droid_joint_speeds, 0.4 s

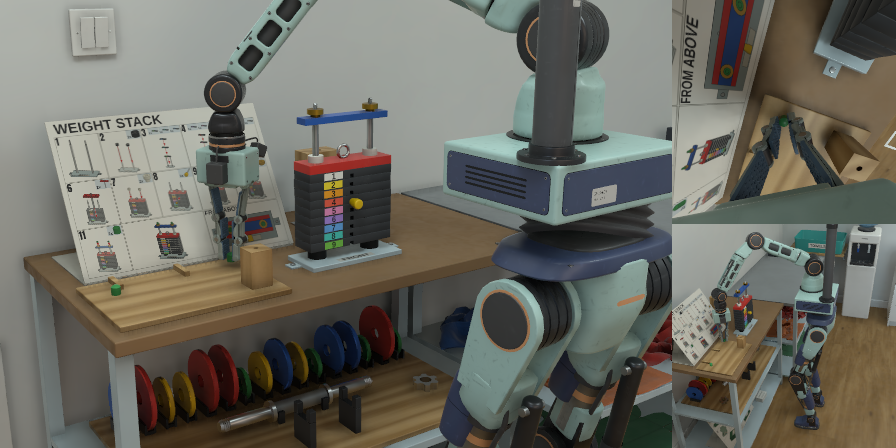R joints -21 60 21 86 -30 39 110, 491 317 34, 1 0 -100, -82 -57 -1, 15. Torso joints 430. Base. Camera -852 1012 502, 79 -55 -27, -57 -82 0

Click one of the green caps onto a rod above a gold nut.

[0.19, -0.43, 0.15, 0.22, 0.09, 0.25, -0.30, 1.00, -0.001, 0.000, 0.000, 0.000]
